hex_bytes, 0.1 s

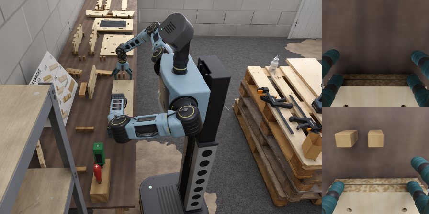R -218 1069 1574, -1 100 1, 100 0 7, 112, tips 19 -86 120, 19 52 131, -19 52 131, -19 -52 132. L -179 1070 1028, 0 99 -11, -100 0 -7, 88, tips 19 52 131, 19 -52 131, -19 -52 131, -19 52 131. Base. Camera 1105, 3 65 76, 100 -5 0

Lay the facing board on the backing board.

80180380E8137FE7F9000800800800800800800800800800800800800800801815800800800362800800800800800800800800800800800800800800800
